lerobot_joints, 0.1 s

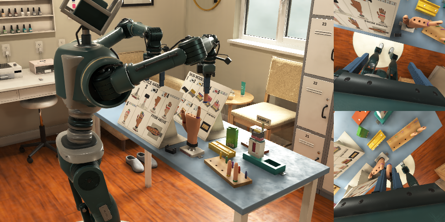R joints 114 23 -109 80 114 -85 73, 514 -102 340, 0 0 -100, -35 -94 0, 16. L joints 112 30 -90 118 -68 91 -79, 336 65 356, 0 0 -100, 21 -98 0, 110. Torso joints 495. Base. Camera -262 -1443 806, 38 86 -35, 92 -40 1
{"right_j1.pos": 114.2, "right_j2.pos": 22.6, "right_j3.pos": -109.0, "right_j4.pos": 80.3, "right_j5.pos": 113.8, "right_j6.pos": -85.4, "right_j7.pos": 73.4, "right_grip.pos": 15, "left_j1.pos": 111.7, "left_j2.pos": 29.5, "left_j3.pos": -90.0, "left_j4.pos": 117.9, "left_j5.pos": -68.1, "left_j6.pos": 90.6, "left_j7.pos": -79.2, "left_grip.pos": 100, "t1.pos": 494.7, "forward.pos": 0.0, "left.pos": 0.0, "turn_left.pos": 0.0}

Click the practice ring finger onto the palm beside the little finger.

{"right_j1.pos": 116.3, "right_j2.pos": 19.3, "right_j3.pos": -110.6, "right_j4.pos": 79.2, "right_j5.pos": 116.7, "right_j6.pos": -84.4, "right_j7.pos": 90.4, "right_grip.pos": 0, "left_j1.pos": 111.7, "left_j2.pos": 29.5, "left_j3.pos": -90.0, "left_j4.pos": 117.9, "left_j5.pos": -68.2, "left_j6.pos": 90.6, "left_j7.pos": -79.2, "left_grip.pos": 100, "t1.pos": 494.9, "forward.pos": 0.2, "left.pos": 0.0, "turn_left.pos": 0.0}
